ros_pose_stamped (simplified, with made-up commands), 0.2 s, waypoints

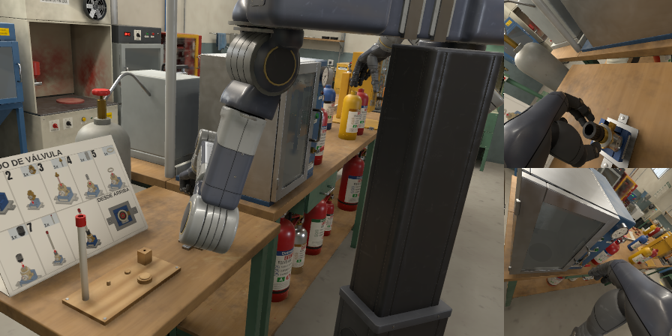R 498 -320 454, 0 0 -100, 100 0 0, 96, tips 15 -12 123, 21 106 124, 4 106 125, -13 107 122, -28 104 102. L 442 215 118, 1 0 -100, -100 -5 -1, 32, tips 15 -23 124, 24 -70 125, 6 -70 125, -10 -40 66, -21 -39 59. Base. Camera -598 495 596, 88 -36 -32, -36 -93 8
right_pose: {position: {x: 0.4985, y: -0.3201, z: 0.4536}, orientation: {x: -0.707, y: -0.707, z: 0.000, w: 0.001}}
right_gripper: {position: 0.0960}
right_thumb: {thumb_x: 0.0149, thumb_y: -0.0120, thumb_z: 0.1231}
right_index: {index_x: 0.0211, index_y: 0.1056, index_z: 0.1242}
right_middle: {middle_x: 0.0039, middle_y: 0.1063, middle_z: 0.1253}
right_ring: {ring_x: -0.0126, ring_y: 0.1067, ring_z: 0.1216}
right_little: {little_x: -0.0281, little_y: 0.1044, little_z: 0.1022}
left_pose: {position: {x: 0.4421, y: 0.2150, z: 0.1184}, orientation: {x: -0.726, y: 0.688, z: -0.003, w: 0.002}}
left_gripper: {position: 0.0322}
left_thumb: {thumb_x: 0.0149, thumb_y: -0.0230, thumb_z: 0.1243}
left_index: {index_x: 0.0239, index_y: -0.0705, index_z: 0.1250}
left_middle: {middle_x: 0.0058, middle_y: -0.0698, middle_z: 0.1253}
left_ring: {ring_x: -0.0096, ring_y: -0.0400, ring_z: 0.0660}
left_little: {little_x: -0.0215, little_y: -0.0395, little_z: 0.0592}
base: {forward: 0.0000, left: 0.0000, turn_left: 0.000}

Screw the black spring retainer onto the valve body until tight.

right_pose: {position: {x: 0.4987, y: -0.3202, z: 0.4535}, orientation: {x: -0.707, y: -0.707, z: 0.000, w: 0.001}}
left_pose: {position: {x: 0.4421, y: 0.2121, z: 0.1181}, orientation: {x: -0.725, y: 0.689, z: -0.002, w: 0.002}}
left_gripper: {position: 0.0247}
left_thumb: {thumb_x: 0.0149, thumb_y: -0.0273, thumb_z: 0.1243}
left_index: {index_x: 0.0239, index_y: -0.0666, index_z: 0.1250}
left_middle: {middle_x: 0.0058, middle_y: -0.0650, middle_z: 0.1252}
left_ring: {ring_x: -0.0096, ring_y: -0.0399, ring_z: 0.0659}
left_little: {little_x: -0.0214, little_y: -0.0396, little_z: 0.0590}
